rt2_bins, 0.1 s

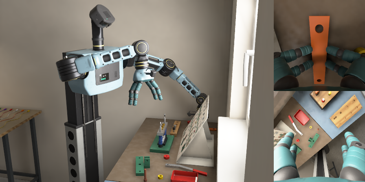R 512 -198 1192, 16 -6 -98, -34 -94 0, 112, tips 19 -66 131, 19 66 131, -19 66 131, -19 -66 131. L 420 550 772, 0 0 -100, -45 89 0, 23, tips 18 19 107, 19 -20 108, -19 -20 108, -19 20 108. Base. Camera 1266 -1241 1581, -59 77 -26, 80 60 -2

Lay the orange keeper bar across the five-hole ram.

0 128 128 128 128 128 128 0 128 128 128 128 128 128 128 128 128 128 128 128 128 128 130 128 128 128 237 128 128 128 128 128 128 128 128 128 128 128 128 128 128 128
